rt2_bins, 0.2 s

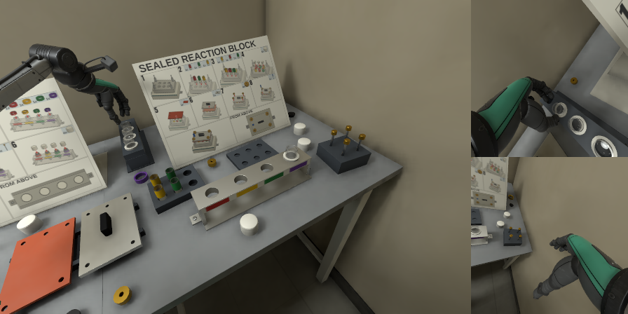R 530 -169 306, 0 1 -100, 100 9 0, 96, tips 15 -12 123, 21 106 124, 4 106 125, -13 107 122, -28 104 102. L 557 624 116, -1 0 -100, -90 -44 1, 37, tips 15 -21 124, 24 -73 125, 6 -73 125, -10 -40 66, -22 -39 59. Base. Head 24 27. Camera 187 37 390, 68 36 -64, 40 -91 -10

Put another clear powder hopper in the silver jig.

0 128 128 128 128 128 128 0 128 128 128 128 128 128 128 128 128 128 128 128 128 128 128 128 128 126 128 128 128 158 128 128 128 128 128 128 128 128 128 128 128 128 128 128 128 128 128 128 128 128
